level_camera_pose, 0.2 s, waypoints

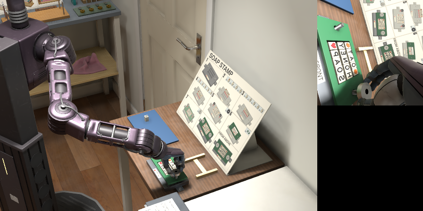R 32 1080 1158, 28 93 -23, 65 -1 76, 22, tips 13 21 104, 20 56 106, 5 54 105, -8 36 47, -18 35 43. Base. Camera 1140, -1 57 82, 100 3 0
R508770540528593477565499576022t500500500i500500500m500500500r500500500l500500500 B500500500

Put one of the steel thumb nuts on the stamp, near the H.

R508771540528593476565500576006t501512497i499491498m500494498r500499500
